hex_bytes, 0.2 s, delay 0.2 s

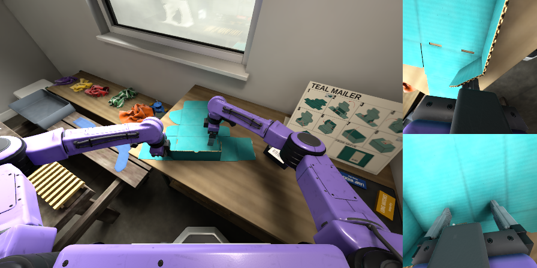R 49 619 474, -9 100 1, 5 0 100, 94. L -178 604 353, 0 99 11, -1 11 -99, 0. Base. Head 0 52. Camera 635, 0 79 62, 100 0 0

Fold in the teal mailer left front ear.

8008008008008008000009577D97FC6E6803800FF5800800800800800
